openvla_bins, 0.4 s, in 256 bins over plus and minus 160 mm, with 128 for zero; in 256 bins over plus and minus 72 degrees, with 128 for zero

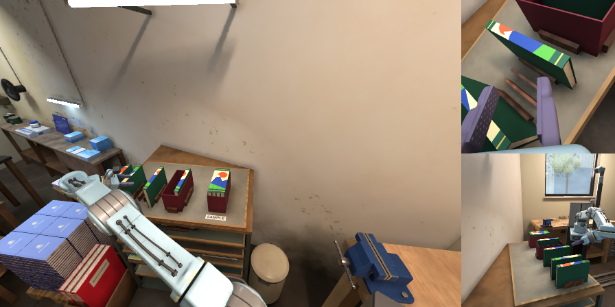R -466 138 825, 64 11 76, 59 56 -58, 44. Camera 736, 0 -85 -52

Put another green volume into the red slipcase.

64 131 145 149 98 78 154
